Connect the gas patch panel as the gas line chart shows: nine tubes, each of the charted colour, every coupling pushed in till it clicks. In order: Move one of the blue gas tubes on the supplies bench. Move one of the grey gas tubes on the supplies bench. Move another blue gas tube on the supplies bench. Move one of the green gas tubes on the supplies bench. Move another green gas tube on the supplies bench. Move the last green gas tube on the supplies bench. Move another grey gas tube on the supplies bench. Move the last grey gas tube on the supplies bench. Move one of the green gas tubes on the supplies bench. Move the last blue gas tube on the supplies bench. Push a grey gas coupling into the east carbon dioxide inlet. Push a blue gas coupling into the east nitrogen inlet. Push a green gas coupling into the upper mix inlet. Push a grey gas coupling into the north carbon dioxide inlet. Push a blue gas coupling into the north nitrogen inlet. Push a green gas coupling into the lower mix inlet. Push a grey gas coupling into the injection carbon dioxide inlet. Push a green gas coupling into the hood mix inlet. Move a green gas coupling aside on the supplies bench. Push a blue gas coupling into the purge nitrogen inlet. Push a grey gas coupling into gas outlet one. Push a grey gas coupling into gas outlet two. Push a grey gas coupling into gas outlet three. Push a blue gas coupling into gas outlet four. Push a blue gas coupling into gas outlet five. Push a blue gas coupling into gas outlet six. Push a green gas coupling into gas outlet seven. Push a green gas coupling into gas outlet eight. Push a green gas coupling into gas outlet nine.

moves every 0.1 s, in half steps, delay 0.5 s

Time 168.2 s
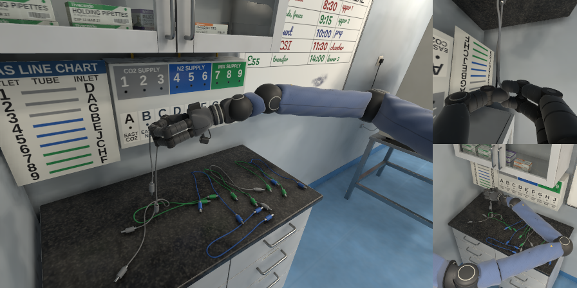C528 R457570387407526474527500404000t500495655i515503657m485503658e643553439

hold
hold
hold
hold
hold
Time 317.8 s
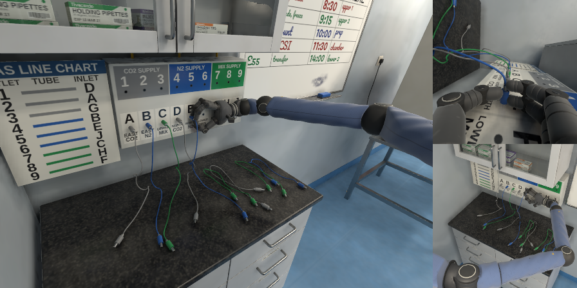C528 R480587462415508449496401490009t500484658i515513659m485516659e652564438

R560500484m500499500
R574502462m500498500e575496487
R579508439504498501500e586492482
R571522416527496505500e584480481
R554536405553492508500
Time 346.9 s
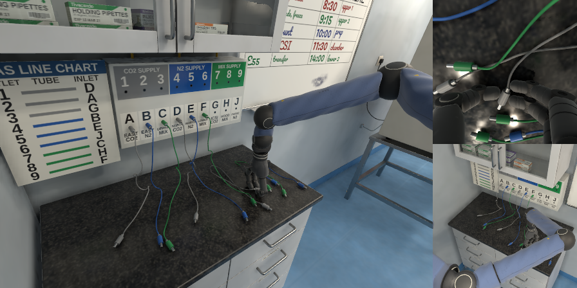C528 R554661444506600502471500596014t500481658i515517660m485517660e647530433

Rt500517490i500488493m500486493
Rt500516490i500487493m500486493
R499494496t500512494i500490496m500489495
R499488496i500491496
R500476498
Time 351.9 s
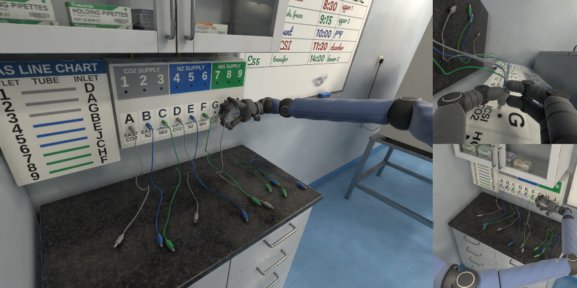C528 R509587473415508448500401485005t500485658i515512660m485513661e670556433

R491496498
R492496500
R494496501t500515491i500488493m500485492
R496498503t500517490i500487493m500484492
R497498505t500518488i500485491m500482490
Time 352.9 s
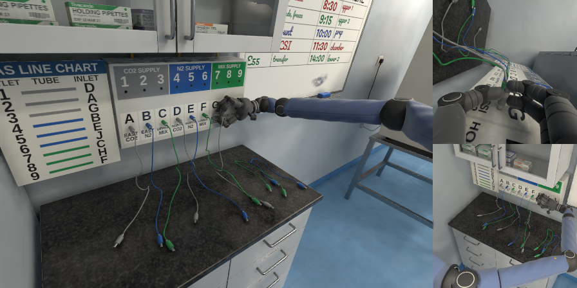C528 R505587477415507448504402480004t500486658i515512660m485513661e665557434

hold
R495496505
R493496507
R492496512
R489498515
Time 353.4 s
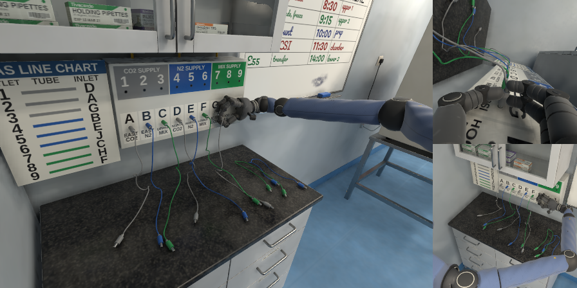C528 R505587478415507448504402480004t500486658i515511659m485513661e664557434

R488498519
R486498521
hold
hold
hold
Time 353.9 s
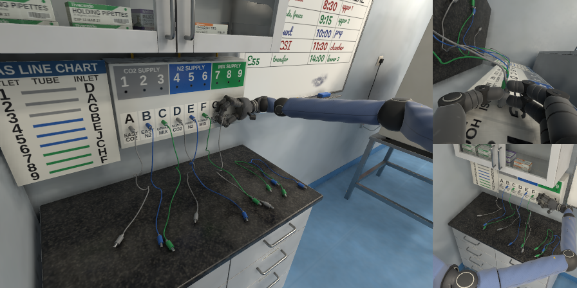C528 R505587478415507448504402480004t500486658i515512659m485513661e663558434

R493496507
R500496498
R501496496
R499496496
hold
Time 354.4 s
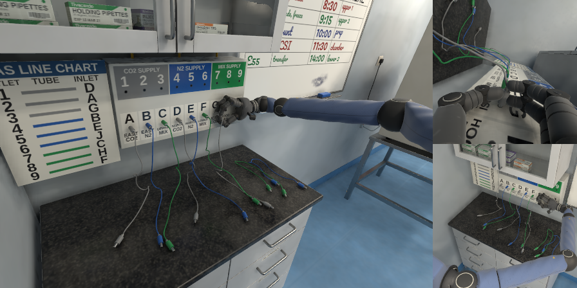C528 R505587478415507448504402480005t500486658i515512660m485513661e662558434

hold
R497498496502500502500
R499500496505502503500
R502500498505504505500
R502502498
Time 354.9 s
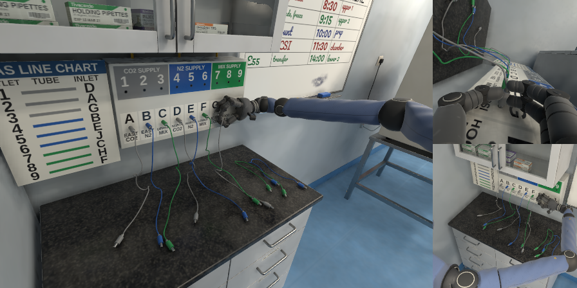C528 R505587478415507448504402480004t500486658i515512659m485513661e664557434

R502502498502502502500
hold
hold
R496498501
R493498506
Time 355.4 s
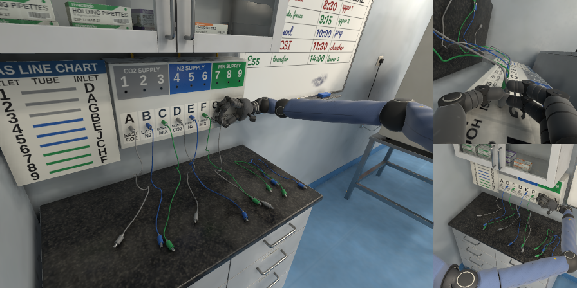C528 R505587478413506450506403477004t500486658i515511659m485513661e666558434

R492498510
R490500512
R489500517500500500500
R490498518
R490498518
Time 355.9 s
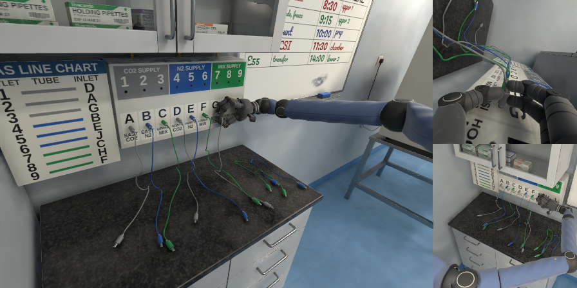C528 R505587478413506450506403477004t500486658i515511659m485513661e665558434

hold
hold
hold
hold
R493496504t500518489i500486494m500482490
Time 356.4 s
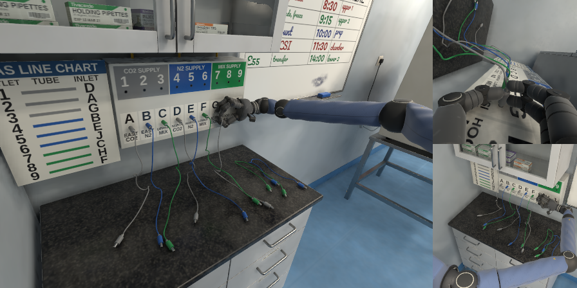C528 R505587478413506450507403477004t500486658i515512659m485513661e664559434

R496496501t500512492i500491495m500488492
Rt500500498i500502499m500499496
R498496498t500492500i500509501m500507498
R500496498t500490501i500509502m500507499
R504496497t500490502i500509502m500507500
R514494499t500493501i500505501m500503500
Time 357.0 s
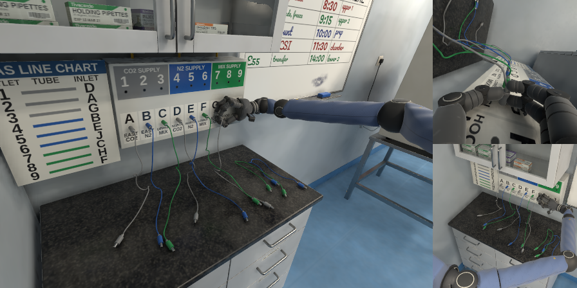C528 R504587479413506450507403476004t500486658i515512659m485514661e663559434

R527494503i500501501
R544498497t500499500i500499500
R560500484t500502500m500500501
R574504462t500503500e571494487
R580508441504498501500
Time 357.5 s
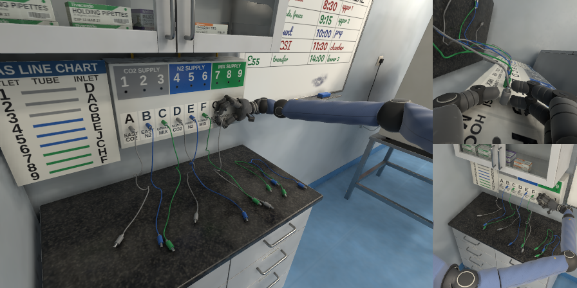C528 R504588479413506451506403477023t500476659i515522660m485522660e665558434

R573522416523496501500e591480477
R559534400544492503500e581466475
R538544404560486504500
R520548420566480505500e523456493
R510550431568476502500
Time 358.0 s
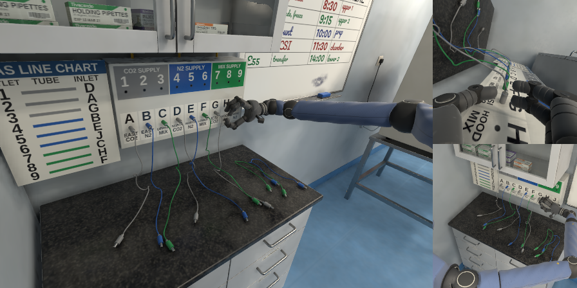C528 R519589476413506451506403476024t500476659i515522660m485522660e682556431

R513552436567472500500
R514550438569470500500
R518552439571464498500
R523554442573458495500e464418501
R526556448572450493500e451408502
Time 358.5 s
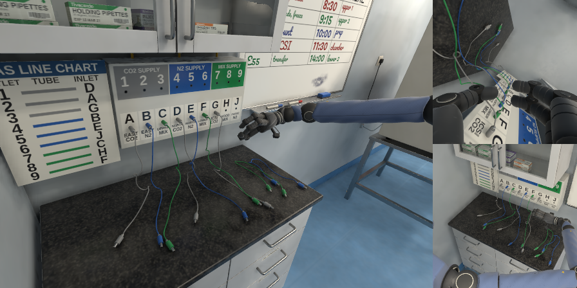C528 R531600454417524449516423438023t500477659i515522660m485522660e696545427

R532558455572446491500e443414501
R539554463569442488500e445438503
R547550470564438485500e448464507
R554544477561432481500e447478509
R558538484559428478500e443486512
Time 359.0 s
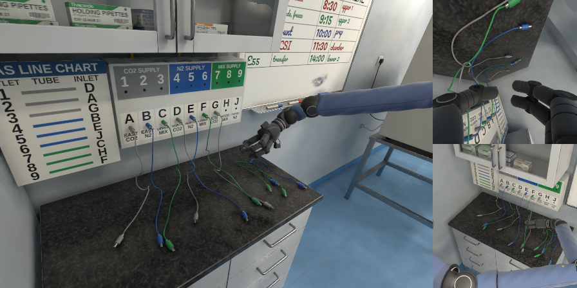C528 R537616440432554450541473413023t500477659i515522660m485522660e691527426

R563530489554426473500e442498514
R567518497551424469500e438502515
R564508503544426466500e433488512
R557498507536432468500e427464505
R546492507527444470500e428450498
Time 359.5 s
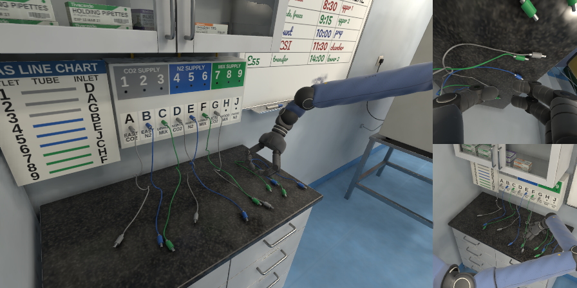C528 R552632433466587464586513451023t500477659i515522660m485522660e681518427

R534488505519458476500e442460498
R519490504513472483500e457476499
R508494500
hold
hold
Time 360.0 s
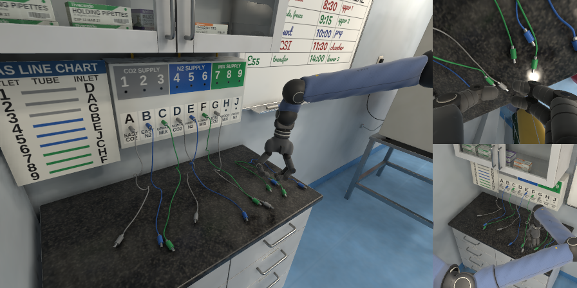C528 R568635435501599487600500509023t500477659i515522660m485522660e668512428

hold
R495512513502500498500
R492530532502502498500
R489552547501504496500
R489568553501504496500
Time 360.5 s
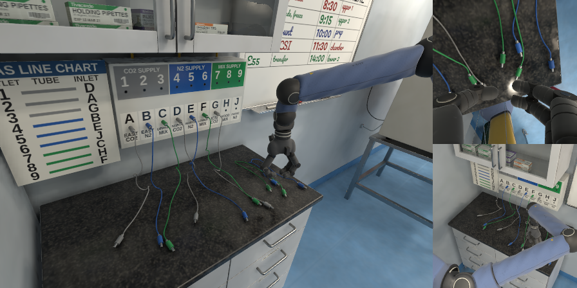C528 R572634436511599496596490525023t500477659i515522660m485522660e663509428

R489576547502504498500e454540514
R493576534e462540512
R498562519502502500500
R499546506
R500530500
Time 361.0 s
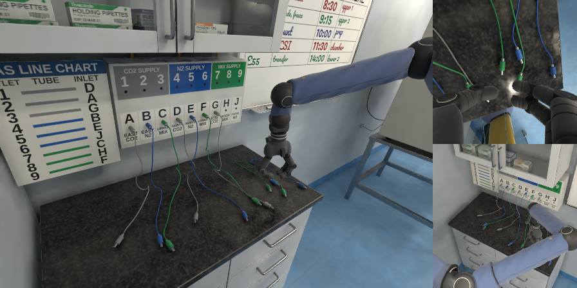C528 R570642444514599496596487523023t500477659i515522660m485522660e655514430

R500518498
R500506498
hold
Ri500499500
hold
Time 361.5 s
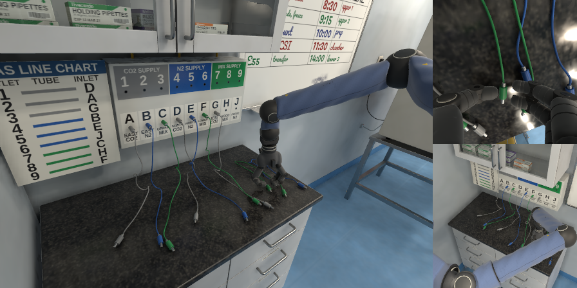C528 R569659451516599495597486522023t500477659i515522660m485522660e648521432

hold
hold
R503502495t500503501i500496500m500495500
R503502495500498500500t500504500i500495500
Rm500494499
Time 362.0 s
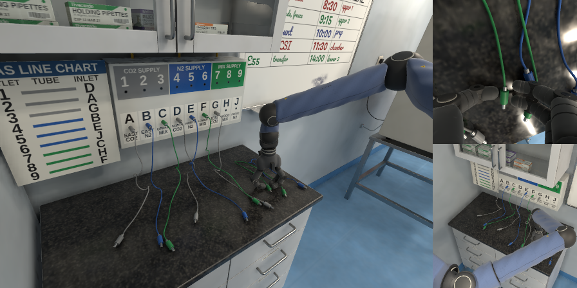C528 R568660451515599496597486522022t500477658i515522660m485522660e648521432

Rt500503500i500496500m500494499
Rt500503500i500496500
Rt500503500i500496500m500495500
Rt500498500i500496501m500501500
Ri500496501
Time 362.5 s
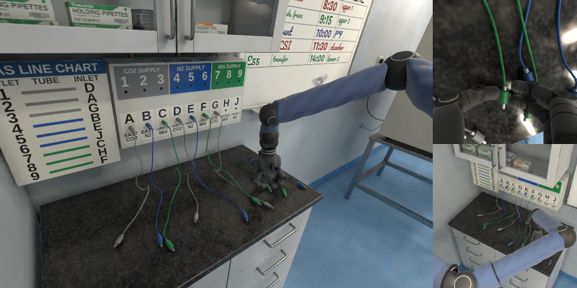C528 R569660450516599497596485522015t500481658i515519660m485517660e648521432

Ri500496501
Rt500504499i500499499m500497499
Rt500511495i500495496m500491496
R502500498t500517491i500490494m500486493
Rt500518490i500487493m500484492
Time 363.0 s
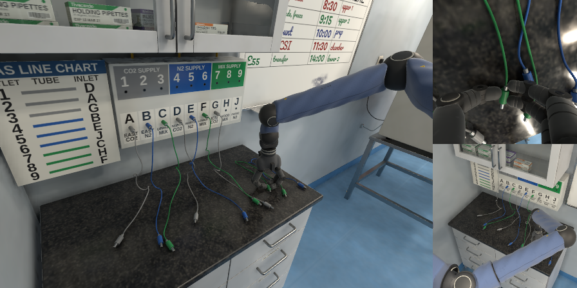C528 R569660450516599497596485522010t500481658i515513660m485515660e648521432

R502496498
R502490498t500517489m500484492
R502478498t500516490m500485492
R502462498t500513492i500490495m500487494
R499440496t500513493i500491496m500488494
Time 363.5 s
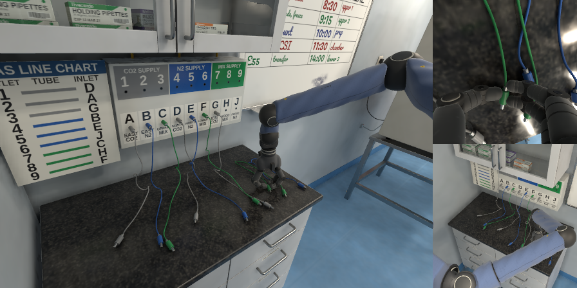C528 R569661450516599497596485522005t500484658i515511658m485513660e648521432

R497422495500504502500
R487410486494518509500t500514492i500489495m500487494e531472492
R475416479485534517500t500516490i500488493m500485492e550488494
R459440472476556523500t500518489i500486492m500483491e561520500
R446468468467572529500t500519488i500486492e575556505
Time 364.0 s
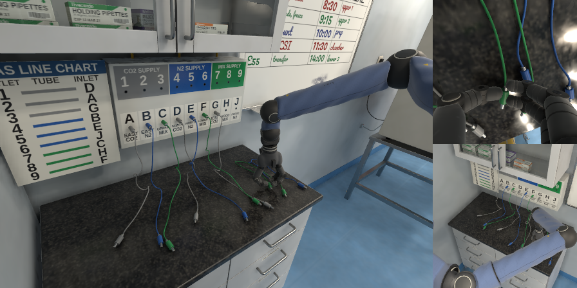C528 R569654451515599496596486522005t500484658i515511659m485513660e651518431

R441478471457580531500e583576505
R442474475451580530500i500485492e582580502
R443464483448578525500
R447456489443576522500
R453450499439576519500
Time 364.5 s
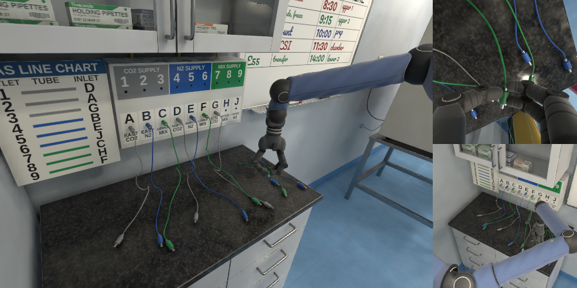C528 R560637445495598480599502486005t500485659i515511659m485513661e665518430

R461446508434572516500
R471440516429566513500
R476440523428560509500
R484440530426554505500e545562482
R488438533423550504500e544558485
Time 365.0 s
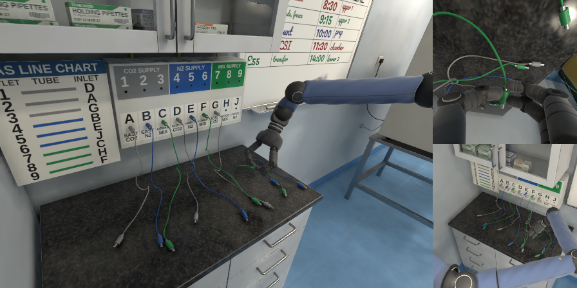C528 R545627440455578456566496425005t500485659i515511660m485513661e684537430

R496438540422544500500
R501440543422536498500
R502442549422530496500
R500440557419526494500
R491438567423520493500
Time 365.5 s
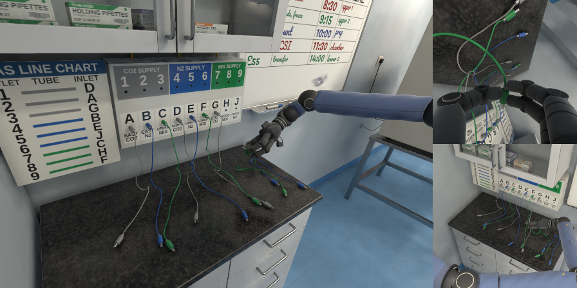C528 R538611447427545448522444420005t500485659i515511660m485513661e697552427

R466444581442512496500
R441452590465506499500
R433466579484504501500
R443478563
R462486545
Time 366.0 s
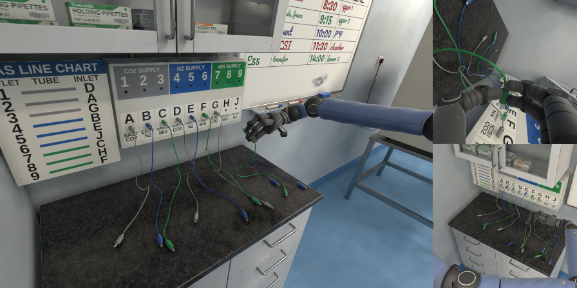C528 R537595461416516448500404471005t500485659i515511660m485513661e699565425

R475492530
R488494513
Rt500516490i500488493m500485492
Rt500514492i500489494m500486493
hold
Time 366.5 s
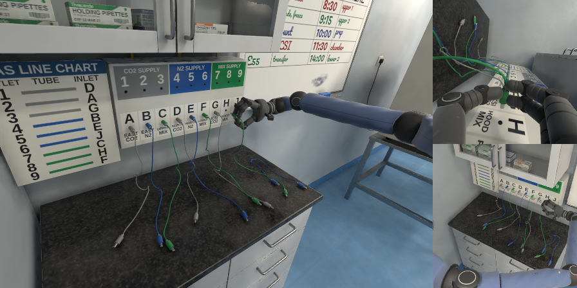C528 R523587480415508448498401487005t500485659i515511660m485513661e678567431

hold
hold
hold
hold
hold
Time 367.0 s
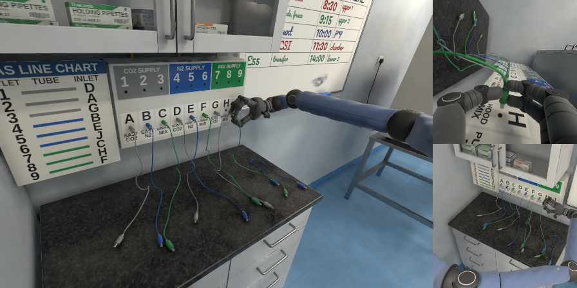C528 R521587482415508448499401487005t500485659i515511660m485513661e675567432

hold
hold
hold
hold
R498498509
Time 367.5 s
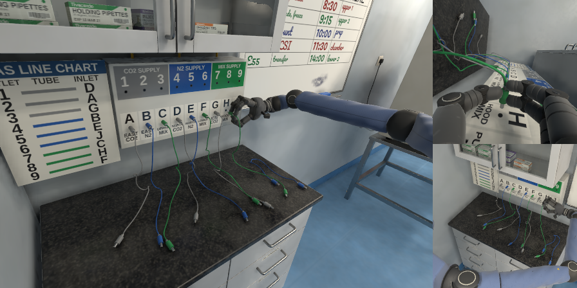C528 R521587482415508449498401487005t500485659i515511660m485513661e675567432

R496496519498500498500
R493496516
R491496506
R490496500
R492494500
R492496500
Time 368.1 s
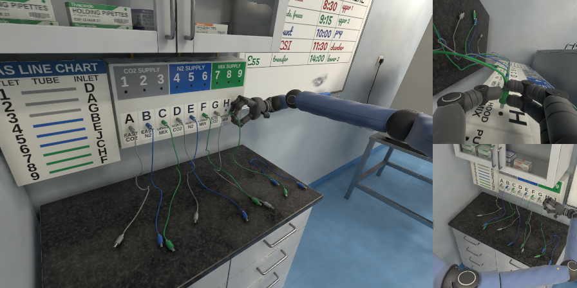C528 R521587485415508448498401488005t500484659i515511660m485513661e673566432

R494496499
R494496499t500515490
R494498501t500517489i500487492m500484491
R495498503t500519488i500485491m500483490
R495498503t500519487m500482490
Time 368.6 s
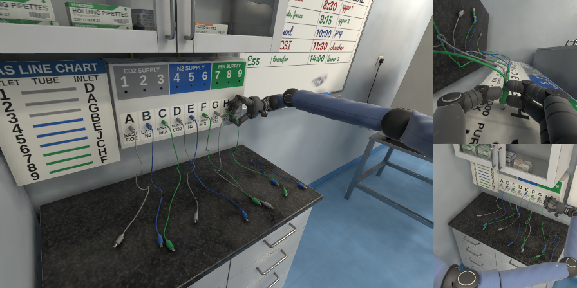C528 R519587486415508448498401488005t500485659i515511660m485513661e669566433

hold
hold
hold
hold
hold
